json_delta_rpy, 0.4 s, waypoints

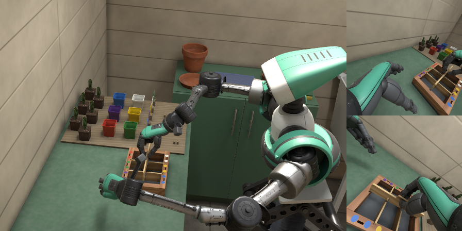R 576 53 969, 13 8 -99, 99 -3 13, 1, tips 15 37 124, 23 53 125, 6 53 125, -10 43 56, -22 42 51. L 635 253 983, -25 -65 -72, -93 37 0, 96, tips 15 12 123, 21 -106 124, 4 -106 125, -13 -107 122, -28 -104 102. Base. Camera 495 1381 1964, 0 -85 -52, -100 -4 7

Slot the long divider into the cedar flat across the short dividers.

{"right": {"position": {"x": 0.9, "y": -0.8, "z": -9.1}, "rotation": {"roll": 0.0, "pitch": 0.3, "yaw": 0.3}, "grip": 0.00, "thumb": {"thumb_x": -0.5, "thumb_y": 9.9, "thumb_z": -3.6}, "index": {"index_x": -0.7, "index_y": -4.5, "index_z": -2.1}, "middle": {"middle_x": -0.2, "middle_y": -4.7, "middle_z": -2.5}, "ring": {"ring_x": -0.3, "ring_y": -0.6, "ring_z": 0.1}, "little": {"little_x": 0.6, "little_y": -0.5, "little_z": 0.4}}, "left": {"position": {"x": 0.3, "y": 0.2, "z": 0.2}}}
